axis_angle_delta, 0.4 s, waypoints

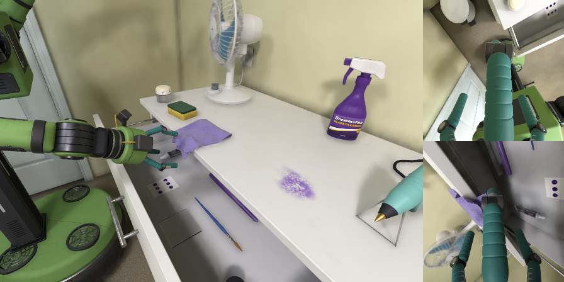R 411 -517 198, 85 15 -50, -49 -9 -87, 85. L 451 -30 562, 0 0 -100, 0 -100 0, 102. Camera 239 -963 515, 49 70 -52, 83 -56 3

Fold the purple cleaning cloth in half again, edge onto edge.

right position: 0.3 -1.5 0.5; rotation: 0.88 0.19 -0.43 18.7; gripper: 6.2
left position: 0.0 0.0 0.0
